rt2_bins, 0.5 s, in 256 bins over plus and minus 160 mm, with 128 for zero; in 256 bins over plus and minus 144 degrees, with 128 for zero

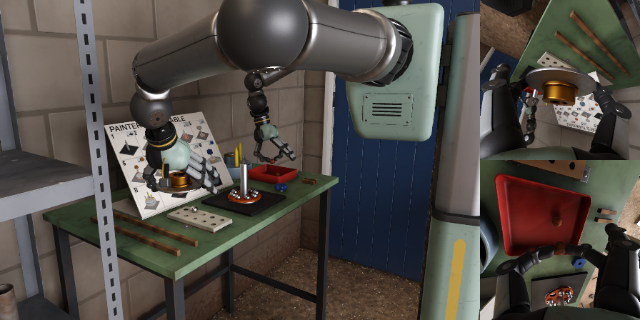R 482 -339 76, -27 -1 -96, -96 -3 27, 15, tips 0 -18 129, 23 77 145, 0 15 131, -23 89 140. L 469 297 168, 17 -56 -81, 92 38 -7, 98, tips 0 59 145, 23 -82 144, 0 -57 147, -23 -82 144. Base. Camera -15 979 425, 42 -87 -24, -90 -43 -1

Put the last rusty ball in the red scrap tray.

0 124 131 100 128 134 128 253 128 128 128 128 128 128 128 128 128 128 128 127 128 128 128 128 128 128 87 128 128 128 128 128 128 128 128 128 128 128 128 128 128 128
